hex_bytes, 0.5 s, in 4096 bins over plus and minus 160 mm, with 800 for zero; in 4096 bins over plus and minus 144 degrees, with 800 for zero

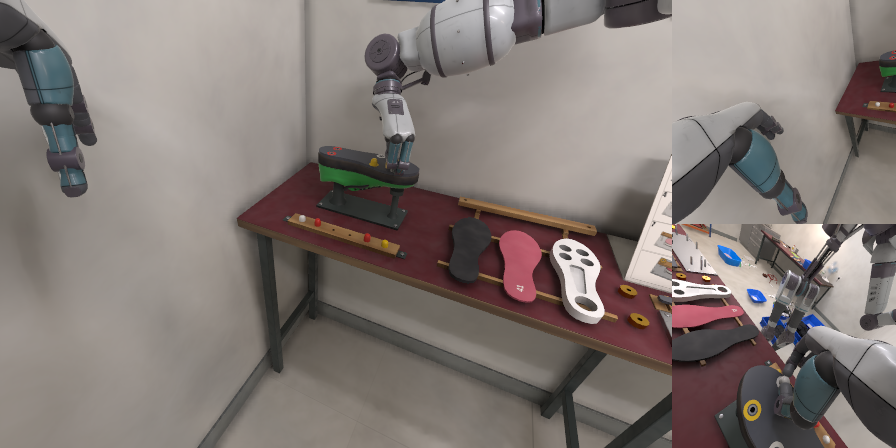R 152 339 711, 1 100 1, 5 1 -100, 2, tips 24 41 133, 27 72 135, 9 54 84. L -292 161 352, 0 100 0, 51 0 -86, 119, tips 21 13 152, 30 -130 154, 6 -130 154. Base. Camera 497, 2 58 82, 100 -4 0

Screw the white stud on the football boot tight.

8077CE7FC800804B3FFF280080080080080080080080C7D1800800800800800800000800800800800800800800800800800800800
